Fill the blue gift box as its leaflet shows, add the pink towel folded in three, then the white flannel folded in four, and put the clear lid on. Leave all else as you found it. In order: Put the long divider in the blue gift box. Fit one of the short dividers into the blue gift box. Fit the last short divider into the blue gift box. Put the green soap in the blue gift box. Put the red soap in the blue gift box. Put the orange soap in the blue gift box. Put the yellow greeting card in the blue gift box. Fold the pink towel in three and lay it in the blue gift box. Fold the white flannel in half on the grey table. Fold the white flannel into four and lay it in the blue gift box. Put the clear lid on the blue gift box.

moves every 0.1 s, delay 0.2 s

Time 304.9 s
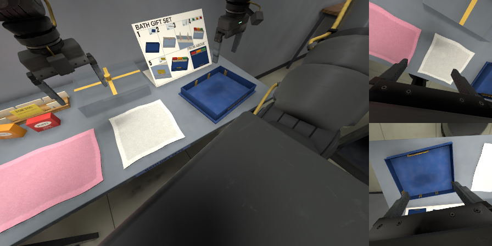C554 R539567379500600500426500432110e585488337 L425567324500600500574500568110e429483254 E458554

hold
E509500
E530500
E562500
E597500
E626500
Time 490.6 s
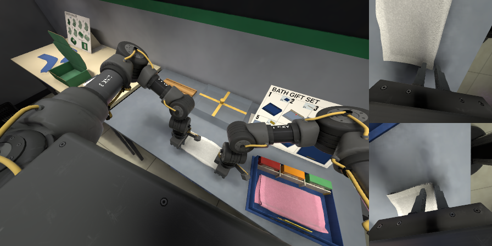C554 R543665296500600500445500417030e597570294 L494664329500600500444500417022e452561356 E525554

R490492516500472500500 L485456507
R488499519499467500500 L471465514
R487500521500466500500 L458473520e444475498
R486500521500466500500 L449481524e433481494
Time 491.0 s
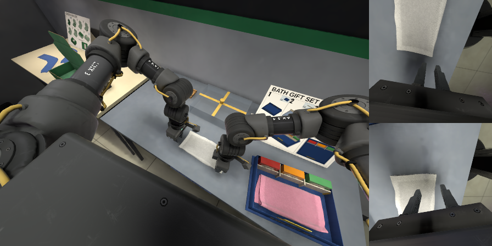C554 R540659301500600500472500404048e594563296 L490646331500600501444501417022e447547358 E525554

R486499520500466500500 L446485525e431486489
R487500520500466500500 L446487525e432490484
R488500520501466500500 L447486525e435492479
R488500520501466500500 L448486525e439494476
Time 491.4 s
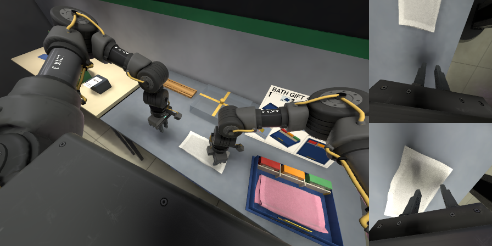C554 R535659310500600499519499402048e587560299 L471638340500600500444500417022e423539355 E525554

R488499520500466500500 L451487524e446496475
R487500520500467500500 L463491517
R488501519500469500500 L477495511
R492500514500477501500 L490497506
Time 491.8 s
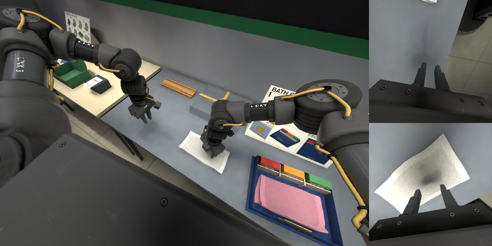C554 R530659318500600499562499421048e579557301 L450633350500600500444500417022e398537346 E525554

R497499508500486501500 L496498503
R499500504501493500500 L499499501
R499500502501497500500 L499499500500500500500
R499500501500498500500e500503500
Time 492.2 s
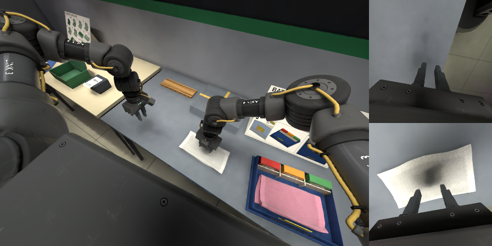C554 R527659323500600499581500442048e573555302 L446632352500600500444500417022e392537342 E525554

Re504507499 L499500500
hold
hold
hold
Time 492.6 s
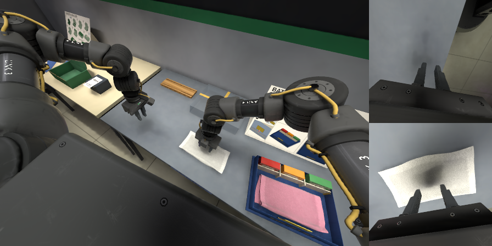C554 R526659323500600499583500444048e573556302 L445632352500600500444500417022e392537342 E525554

hold
hold
R500507502
R501515504501500500500e499517499
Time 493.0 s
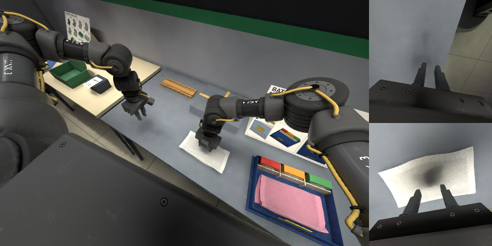C554 R526659323500600500583500444048e573557302 L445631352500600500444500417022e391537342 E525554

R501523504e500526497
R501524503e498526497
R501520501e498520497
R501514500e499515498
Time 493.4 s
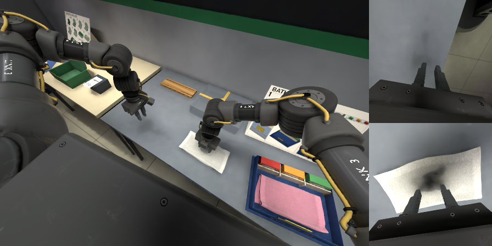C554 R526666325500600500583500444048e573563302 L445632352500600500444500417022e391537341 E525554

Re500508499
hold
hold
hold
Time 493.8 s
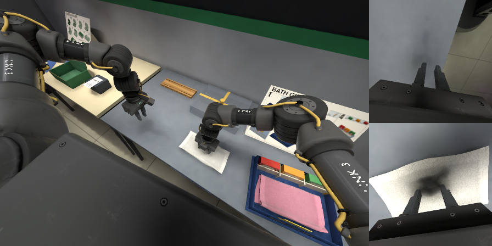C554 R527670325500600501583500444048e573569301 L445632352500600500444500417022e392537342 E525554

hold
R501503500500500500490
R501503500500500500490
R500503500500500500490
R500503500499500500490
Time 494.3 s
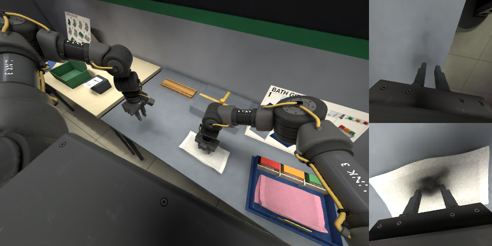C554 R527670325500600501583500444048e573569301 L445632352500600500444500417022e392537342 E525554

R500503500499500500490
R500503499500500500490
R500503499500500500490
R500503499500500500490
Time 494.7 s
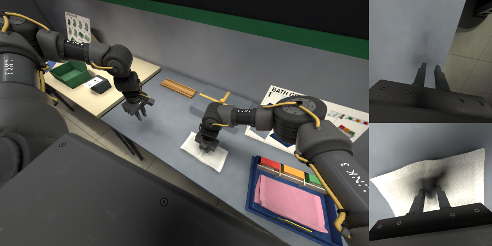C554 R527670325500600500583500444029e572569301 L445632352500600500444500417022e392537342 E525554

R500503499500500500490
R500503499500500500490
R500503499500500500491
R501503499499500500493
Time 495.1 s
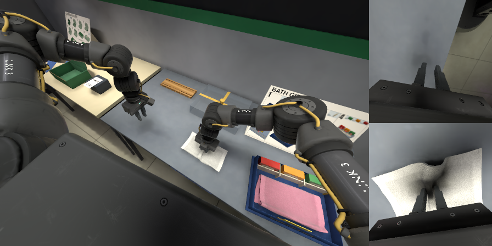C554 R527670325500600501583500444019e572569301 L445632352500600500444500417022e392537342 E525554

R501503499499500500494
R500503500500500500495
R500503500500500500494
R501503499500500500494
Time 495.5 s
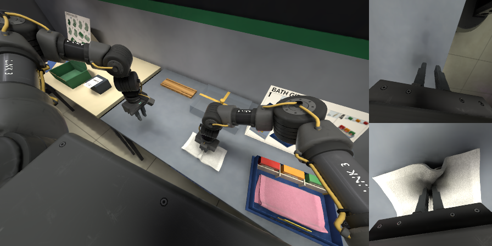C554 R527670325500600500583500444011e572569301 L445632352500600500444500417022e392537342 E525554

hold
hold
hold
hold
hold
